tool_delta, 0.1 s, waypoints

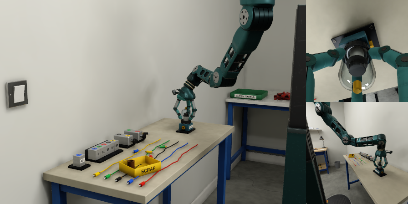R 177 440 1948, 1 100 0, 98 -1 20, 44, tips 0 -30 151, 26 15 152, -26 15 152. Base. Camera 519, 0 18 98, 100 0 0

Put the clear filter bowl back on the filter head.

R501501499500500556486t500513495i480489491m521488490 B500500499
